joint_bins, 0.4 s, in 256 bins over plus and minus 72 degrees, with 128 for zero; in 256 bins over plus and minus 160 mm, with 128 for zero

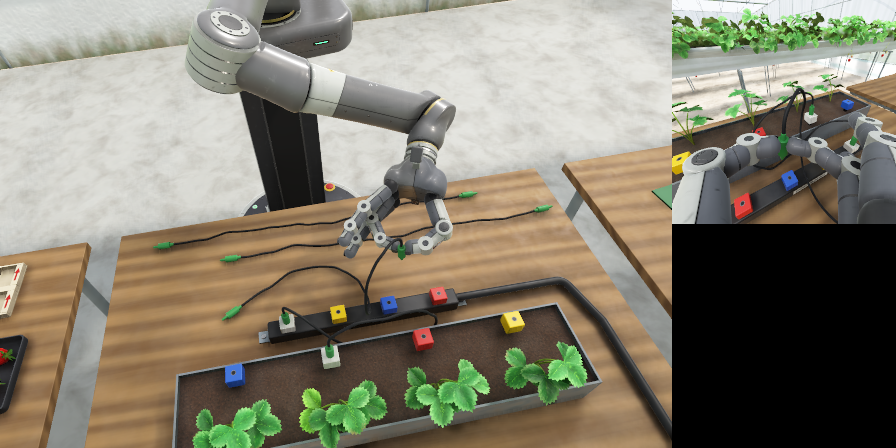R joints 25 85 63 112 76 -138 92, 706 69 1014, 80 -53 -29, -57 -82 -7, 5, tips 0 -16 157, 30 93 177, 0 13 160, -30 93 177. Torso joints 873. Base. Camera 1091 -137 1621, -61 15 -78, 30 95 -5

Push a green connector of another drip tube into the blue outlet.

124 136 109 117 104 137 126 0 128 132 125 128 128 128 128 122 123 128 128 128 127 128 128 128
